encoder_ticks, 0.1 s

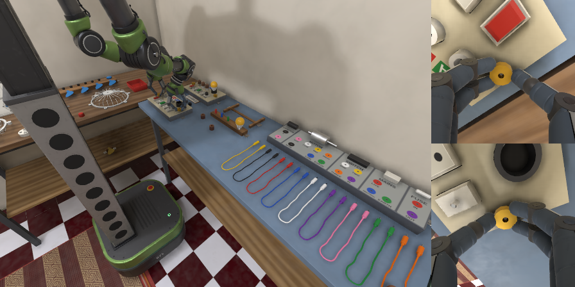R joints -33 16 56 28 -98 48, 416 43 851, 3 -1 -100, 95 -30 3, 14, tips 0 -16 144, 12 15 145, -12 16 145. L joints 2 1 76 -28 -102 -48, 416 279 851, 2 -2 -100, -69 72 -3, 16, tips 0 17 145, 12 -16 146, -12 -16 146. Torso joints 827. Base. Camera -31 -824 1413, 48 59 -65, 77 -64 0
1678,2230,2691,2368,938,2588,14,0,-16,144,12,15,145,-12,16,145,2069,2055,2916,1727,886,1505,16,0,17,145,12,-16,146,-12,-16,146,827,0,0,2048

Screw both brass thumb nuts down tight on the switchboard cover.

1702,2153,2794,2488,1130,2915,0,0,1,137,12,5,141,-12,4,141,2037,1989,2985,1611,1095,1183,1,0,10,142,12,-11,144,-12,-11,144,827,0,0,2048
